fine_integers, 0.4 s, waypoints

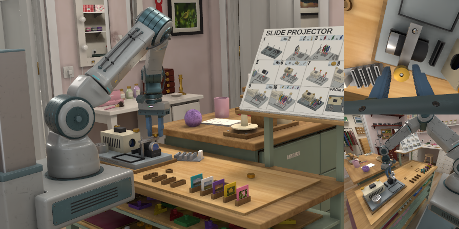R 572 162 117, 0 0 -100, -27 96 0, 35. Base. Camera -792 -1128 505, 74 65 -17, 65 -75 -5
57184,16250,11728,4230,-31118,5,3486,0,0,0

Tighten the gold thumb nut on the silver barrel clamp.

57174,16198,11717,-916,-31389,7,87,-1,3,6
